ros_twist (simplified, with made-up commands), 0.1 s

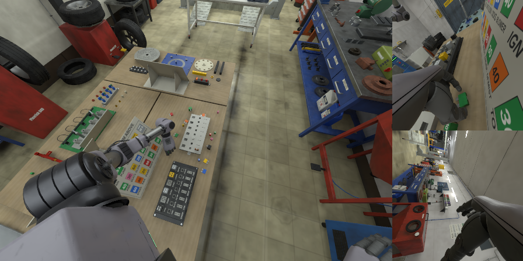R 509 -376 1270, 72 -62 -30, 67 53 52, 96, tips 15 -12 123, 26 105 124, 5 106 125, -16 106 122, -40 102 103. L 258 437 860, -2 -2 -100, 38 92 -3, 23, tips 15 -20 124, 23 -73 126, 5 -43 74, -11 -40 66, -27 -38 60. Base. Camera 201 51 1763, 31 38 -87, 78 -63 0

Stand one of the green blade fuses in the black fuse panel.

right_twist: {linear: {x: 0.000, y: 0.000, z: 0.000}, angular: {x: 0.00, y: 0.00, z: 0.00}}
right_gripper: {position: 0.096}
right_thumb: {thumb_x: 0.000, thumb_y: 0.000, thumb_z: 0.000}
right_index: {index_x: 0.000, index_y: 0.000, index_z: 0.000}
right_middle: {middle_x: 0.000, middle_y: 0.000, middle_z: 0.000}
right_ring: {ring_x: 0.000, ring_y: 0.000, ring_z: 0.000}
right_little: {little_x: 0.000, little_y: 0.000, little_z: 0.000}
left_twist: {linear: {x: -0.002, y: -0.008, z: -0.010}, angular: {x: 0.00, y: 0.00, z: 0.00}}
left_gripper: {position: 0.023}
left_thumb: {thumb_x: 0.000, thumb_y: 0.000, thumb_z: 0.000}
left_index: {index_x: 0.000, index_y: 0.000, index_z: 0.000}
left_middle: {middle_x: 0.000, middle_y: 0.000, middle_z: 0.000}
left_ring: {ring_x: 0.000, ring_y: 0.000, ring_z: 0.000}
left_little: {little_x: 0.000, little_y: 0.000, little_z: 0.000}
cmd_vel: {linear: {x: 0.000, y: 0.000}, angular: {z: 0.00}}
